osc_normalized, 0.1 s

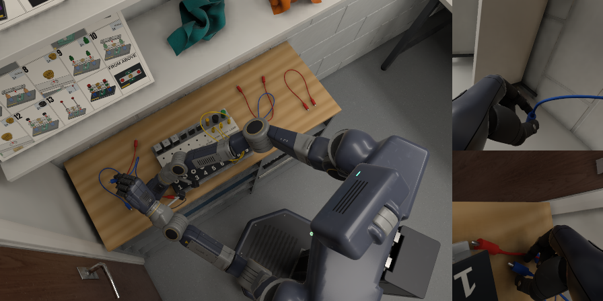R 640 63 17, 50 0 -87, -1 100 0, 12, tips 15 28 124, 15 66 125, 6 44 70, -10 40 63, -21 39 58. L 674 109 304, 96 5 -29, -28 35 -89, 1, tips 16 -36 124, 17 -59 125, 6 -45 63, -10 -43 56, -22 -42 51. Base. Camera 244 213 1444, 14 -29 -95, -89 -45 1

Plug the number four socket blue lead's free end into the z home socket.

[-0.001, -0.001, 0.050, 0.006, 0.019, -0.014, 0.74, 0.000, 0.000, 0.000, 0.000, 0.000, 0.000, -0.003, -0.007, 0.001, 0.000, -0.002, 0.008, 0.000, 0.000, 0.000, -0.012, 0.065, 0.005, 0.019, 0.025, 0.028, 1.00, 0.000, 0.000, 0.000, 0.000, 0.000, 0.000, 0.000, 0.000, 0.000, 0.000, 0.000, 0.000, 0.000, 0.000, 0.000, 0.000, 0.000, 0.000]
